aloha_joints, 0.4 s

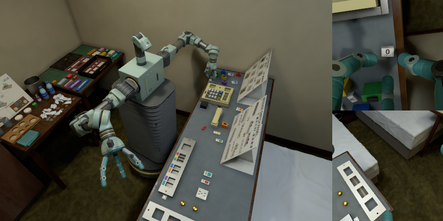R joints 152 82 -113 88 -142 90 -58, 485 -682 437, 76 -43 -49, -64 -63 -44, 142, tips 0 -82 147, 71 41 147, -71 41 147. L joints 89 97 -96 112 -124 101 -163, 303 537 45, 0 0 -100, -84 -54 0, 32, tips 0 24 147, 20 -12 147, -21 -12 147. Torso joints 291. Base. Camera 876 -893 1182, -42 56 -71, 83 56 -6
[1.554, 1.688, -1.667, 1.962, -2.160, 1.764, -2.847, 0.23, 0.000, 0.024, 0.147, 0.020, -0.012, 0.147, -0.021, -0.012, 0.147, 2.659, 1.436, -1.981, 1.538, -2.476, 1.575, -1.009, 1.00, 0.000, -0.082, 0.147, 0.071, 0.041, 0.147, -0.071, 0.041, 0.147, 0.291, 0.000, 0.000, 0.000]

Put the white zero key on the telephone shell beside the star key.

[1.536, 1.683, -1.697, 1.961, -2.151, 1.703, -2.829, 0.23, 0.000, 0.024, 0.147, 0.021, -0.012, 0.147, -0.021, -0.012, 0.147, 2.659, 1.436, -1.981, 1.538, -2.476, 1.575, -1.009, 1.00, 0.000, -0.082, 0.147, 0.071, 0.041, 0.147, -0.071, 0.041, 0.147, 0.291, 0.000, 0.000, 0.000]
